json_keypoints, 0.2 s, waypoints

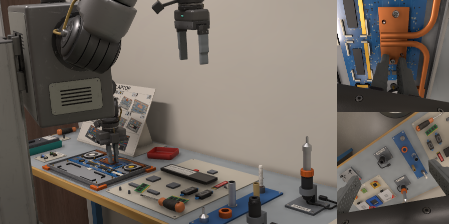R 369 -113 1291, 0 0 -100, 0 100 0, 110. L 317 560 834, 0 0 -100, 99 11 0, 14. Base. Camera -189 -1300 1457, 37 90 -23, 92 -39 -6
{"right": {"points": [368.9, -113.5, 1411.4, 368.9, -178.4, 1291.3, 368.8, -48.4, 1291.4]}, "left": {"points": [317.2, 559.6, 954.4, 334.3, 561.9, 834.5, 300.5, 558.0, 834.4]}, "base": [0.0, 0.0, 0.000]}

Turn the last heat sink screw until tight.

{"right": {"points": [369.2, -113.8, 1411.2, 369.1, -178.7, 1291.2, 369.1, -48.7, 1291.3]}, "left": {"points": [316.8, 560.0, 954.1, 332.0, 560.5, 834.1, 302.3, 559.1, 834.0]}}
